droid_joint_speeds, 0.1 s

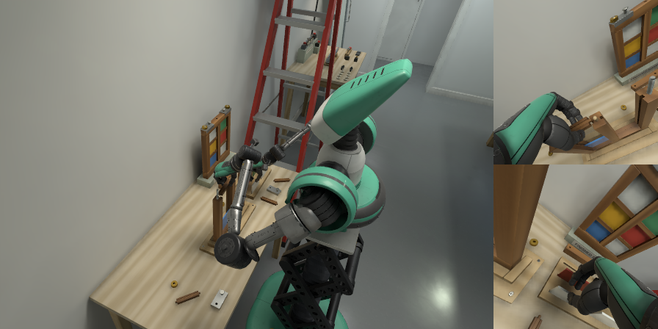R joints 63 71 -102 118 19 -49 82, 401 -255 98, -3 0 -100, 100 -2 -3, 11, tips 15 35 124, 24 60 125, 6 60 125, -10 40 66, -21 39 59. L joints 46 31 -52 129 27 -105 70, 402 45 310, -1 -10 -99, -100 -7 2, 13, tips 15 -31 125, 24 -59 125, 7 -60 125, -10 -43 56, -22 -42 51. Torso joints 366. Base. Camera -33 886 1158, 30 -72 -62, -90 -43 5

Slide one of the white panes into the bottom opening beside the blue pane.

[-0.08, -0.14, 0.00, -0.20, 0.03, 0.02, 0.06, 0.91, -0.006, -0.077, 0.027, 0.010, 0.027, 0.016, 0.000, 0.037, 0.017, -0.002, 0.000, 0.027, 0.000, 0.000, 0.000, -0.05, 0.02, -0.04, -0.02, -0.06, 0.08, 0.01, 1.00, 0.000, 0.000, 0.000, 0.000, 0.000, 0.000, 0.000, 0.000, 0.000, 0.000, 0.000, 0.000, 0.000, 0.000, 0.000, 0.000, 0.000, 0.000, 0.00]
